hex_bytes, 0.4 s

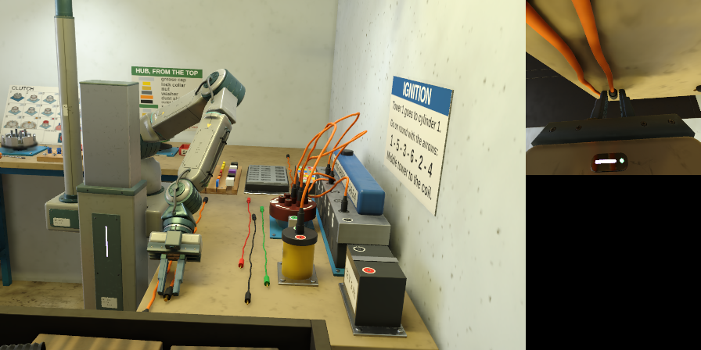R -173 496 915, -1 64 -77, 100 1 -1, 20. Base. Camera 512, 1 26 97, 100 -4 0

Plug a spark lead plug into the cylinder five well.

8028018068027F9803FF5800800800
